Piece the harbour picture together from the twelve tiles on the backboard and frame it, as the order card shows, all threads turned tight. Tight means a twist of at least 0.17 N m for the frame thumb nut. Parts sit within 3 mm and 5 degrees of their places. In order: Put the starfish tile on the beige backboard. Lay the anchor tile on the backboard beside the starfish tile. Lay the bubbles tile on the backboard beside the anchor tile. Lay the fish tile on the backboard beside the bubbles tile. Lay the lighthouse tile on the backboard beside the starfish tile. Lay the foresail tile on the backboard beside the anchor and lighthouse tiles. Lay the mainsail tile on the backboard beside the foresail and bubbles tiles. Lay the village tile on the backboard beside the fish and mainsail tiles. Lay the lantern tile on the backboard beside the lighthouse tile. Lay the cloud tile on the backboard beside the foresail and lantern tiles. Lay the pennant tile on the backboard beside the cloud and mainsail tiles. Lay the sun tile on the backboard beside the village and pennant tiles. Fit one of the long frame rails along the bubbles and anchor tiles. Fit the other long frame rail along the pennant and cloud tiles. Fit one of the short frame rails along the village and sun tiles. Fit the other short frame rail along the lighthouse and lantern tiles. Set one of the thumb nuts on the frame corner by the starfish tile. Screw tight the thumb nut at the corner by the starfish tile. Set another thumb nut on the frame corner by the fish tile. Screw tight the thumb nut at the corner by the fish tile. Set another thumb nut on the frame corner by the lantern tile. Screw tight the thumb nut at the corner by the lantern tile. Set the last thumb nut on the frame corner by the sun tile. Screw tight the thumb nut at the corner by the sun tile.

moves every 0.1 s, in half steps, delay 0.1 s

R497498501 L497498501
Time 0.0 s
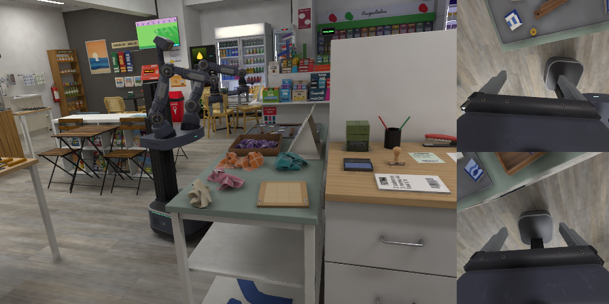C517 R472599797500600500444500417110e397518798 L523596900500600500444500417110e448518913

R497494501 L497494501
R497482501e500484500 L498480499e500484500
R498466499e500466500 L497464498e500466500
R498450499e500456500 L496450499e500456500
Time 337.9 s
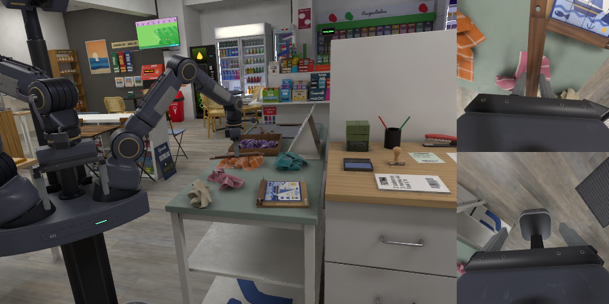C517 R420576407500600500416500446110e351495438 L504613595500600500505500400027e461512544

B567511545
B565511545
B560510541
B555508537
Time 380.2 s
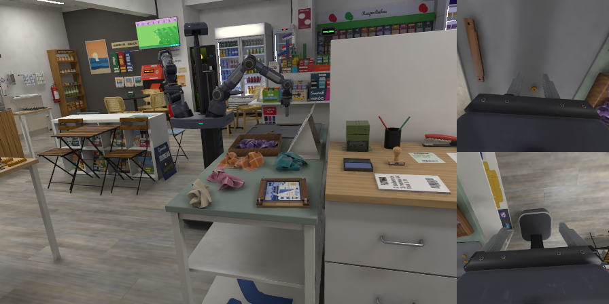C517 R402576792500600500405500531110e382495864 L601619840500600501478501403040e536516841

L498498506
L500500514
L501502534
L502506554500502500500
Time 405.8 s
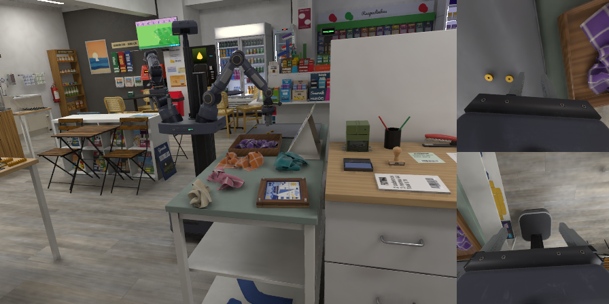C517 R388576747500600500405500530110e367495819 L563629812500600500454500411035e516509803

L497544597500432500500
L498534574500448500500
L496522548500468500500
L499512526500484500500
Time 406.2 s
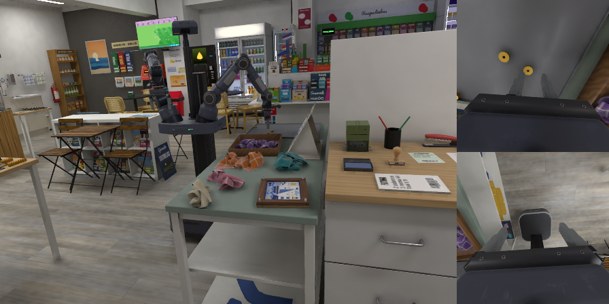C517 R388576747500600500405500530110e367495819 L563637828500600500491500400035e522514806

hold
hold
hold
hold
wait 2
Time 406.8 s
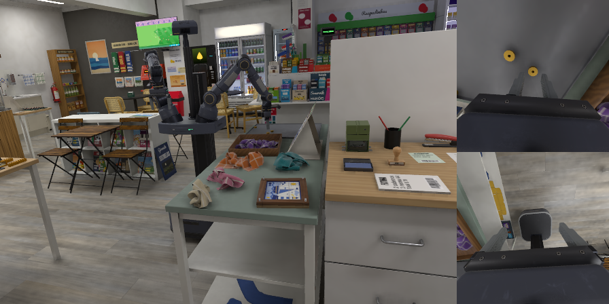C517 R388576747500600500405500530110e367495819 L563638829500600500494500400035e524515806

hold
L499502502
L496504502500498500500
L496512502
L497520501
L499528502
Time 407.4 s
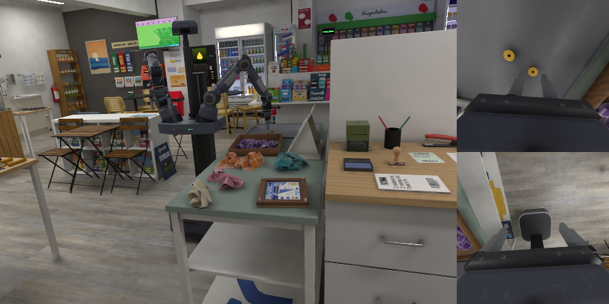C517 R388576747500600500405500530110e367495819 L563639830500600500495500400035e525516806

L499530502
L499528502
L499522502
L499514502
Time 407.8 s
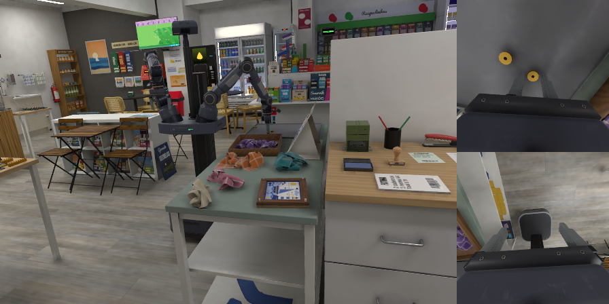C517 R388576747500600500405500530110e367495819 L563645829500600500495500400035e528520807

L499506502
L499502502
hold
hold
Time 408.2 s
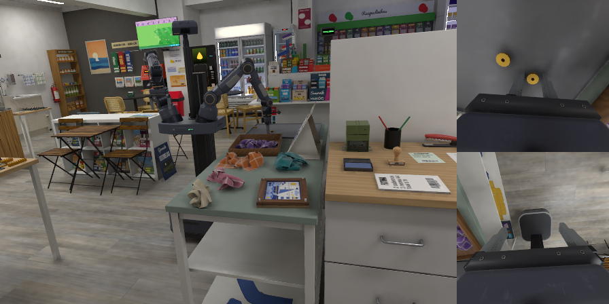C517 R388576747500600500405500530110e367495819 L563648829500600500495500400035e530522807

hold
L499498502500500500482
hold
hold
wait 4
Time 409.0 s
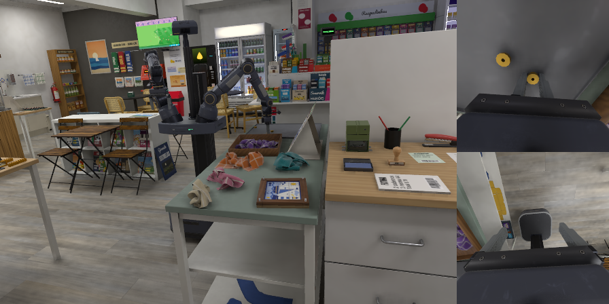C517 R388576747500600500405500530110e367495819 L563648829500600500495500400023e530522807

L499498502500500500493
L499496502500500500504
L499492502
L499482502
L499466502
L498456499
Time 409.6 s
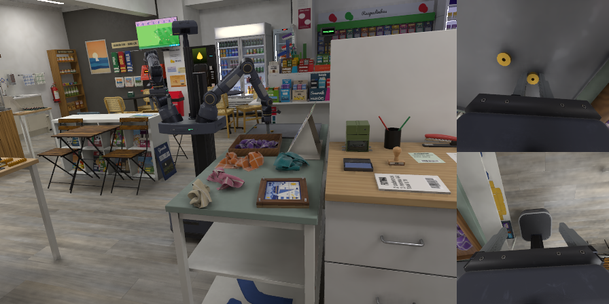C517 R388576747500600500405500530110e367495819 L563645829500600500495500400023e528519807

L497452493500496500500
L497456479500486500500
L499458456500476500500
L501458431500464500500
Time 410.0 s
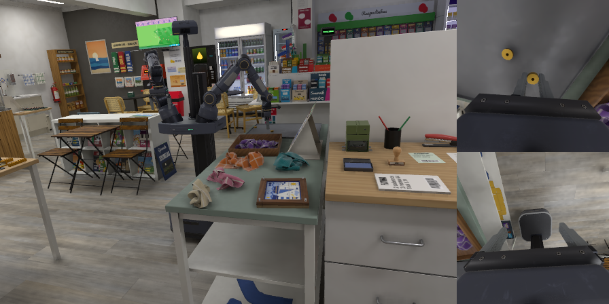C517 R388576747500600500405500530110e367495819 L562636826500600500502500400023e521513803

L499452408500450500500
L500452396500442500500
L499454391500440500500
L499460391500440500500
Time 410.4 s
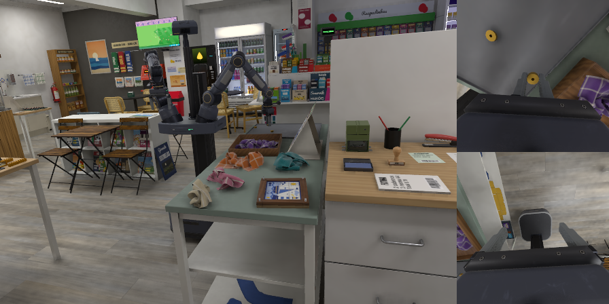C517 R388576747500600500405500530110e367495819 L563628809500600501532501405023e513509797

L501464392498440499500
L499474405498446499500
L499480422498456499500
L499486444500468500500
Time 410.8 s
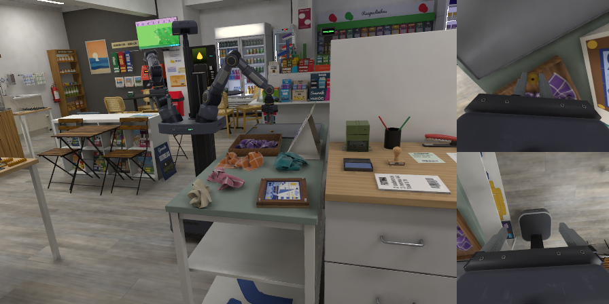C517 R388576747500600500405500530110e367495819 L563620785500600501571500429023e505508788

L500492468499480502500
L499496487
hold
hold
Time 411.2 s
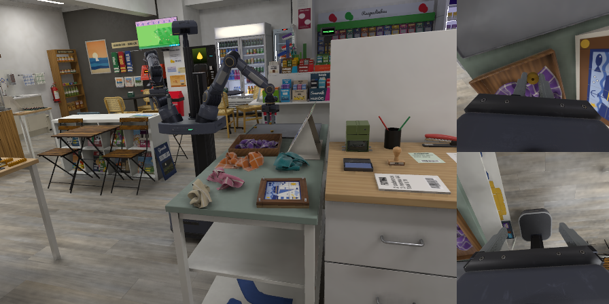C517 R388576747500600500405500530110e367495819 L563619778500600500579500438023e504508786

hold
B501500500
B505501500
B512501500
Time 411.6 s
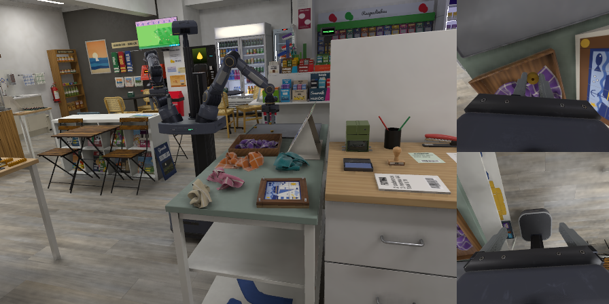C517 R388576747500600500405500530110e367495819 L563619778500600500579500438023e504508786

B518502500
B524502500
B530503500
B535503500
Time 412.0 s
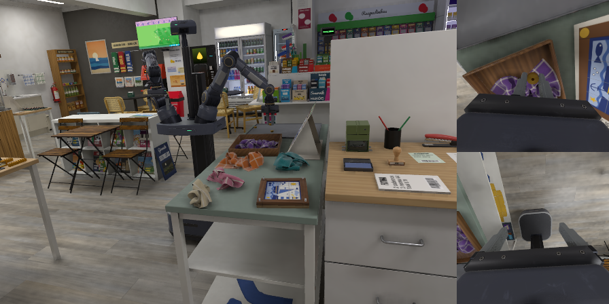C517 R386576737500600500405500530110e365495809 L561619768500600500579500438023e502508776

B540504499
B545504499
B551505500
B556506500
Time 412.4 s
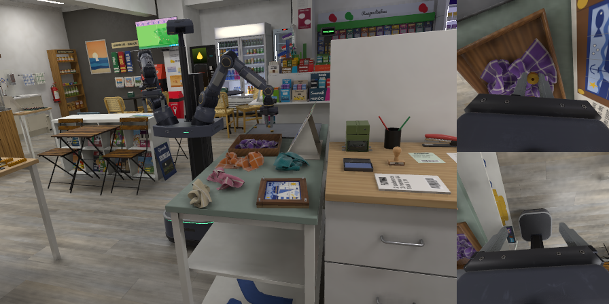C517 R382576718500600500405500530110e361495791 L557619750500600500579500438023e498508757

B559506499
B562506499
B566506500
B568507500
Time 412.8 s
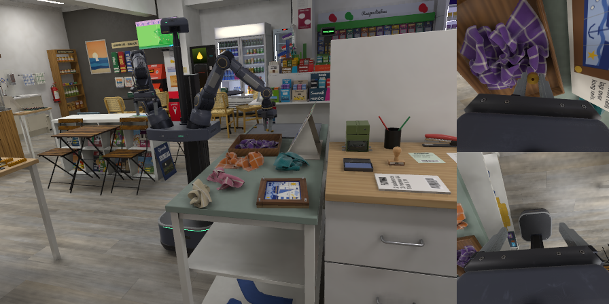C517 R376576692500600500405500530110e355495765 L551619723500600500578500438023e492508731

B570507499
B573507499
B574507500
B575507500
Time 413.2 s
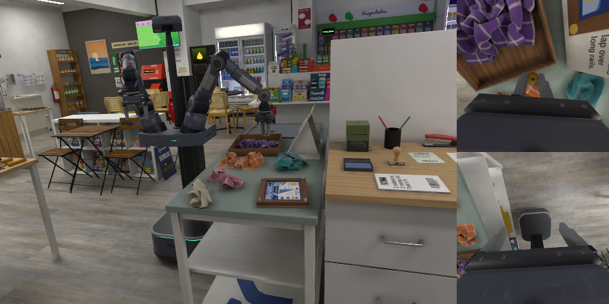C517 R369576662500600500405500531110e349495735 L544619693500600500578500438023e486508701

B577507499
B576507499
B575507499
B573507500
